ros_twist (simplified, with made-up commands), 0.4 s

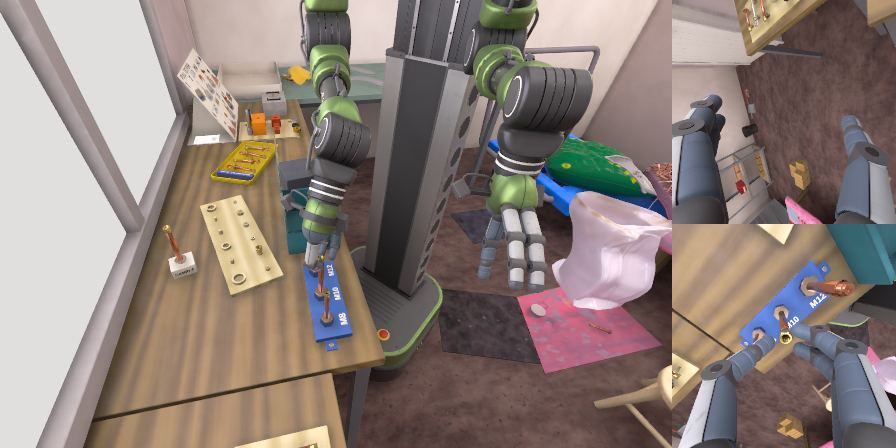R 449 105 143, -5 -6 -100, -96 -26 7, 19, tips 0 -19 146, 12 18 146, -12 17 146. L 380 389 258, 62 35 -71, -61 -35 -71, 126, tips 0 75 145, 12 -74 147, -12 -74 147. Base. Camera 759 396 601, -58 -48 -65, -65 76 1

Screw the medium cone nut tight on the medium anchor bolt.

right_twist: {linear: {x: 0.000, y: 0.000, z: 0.000}, angular: {x: 0.00, y: 0.00, z: 0.00}}
right_gripper: {position: 0.009}
right_thumb: {thumb_x: 0.000, thumb_y: 0.017, thumb_z: 0.000}
right_index: {index_x: 0.000, index_y: -0.019, index_z: -0.003}
right_middle: {middle_x: 0.000, middle_y: 0.000, middle_z: 0.000}
left_twist: {linear: {x: 0.000, y: 0.000, z: 0.000}, angular: {x: 0.00, y: 0.00, z: 0.00}}
left_gripper: {position: 0.126}
left_thumb: {thumb_x: 0.000, thumb_y: 0.000, thumb_z: 0.000}
left_index: {index_x: 0.000, index_y: 0.000, index_z: 0.000}
left_middle: {middle_x: 0.000, middle_y: 0.000, middle_z: 0.000}
cmd_vel: {linear: {x: 0.000, y: 0.000}, angular: {z: 0.000}}
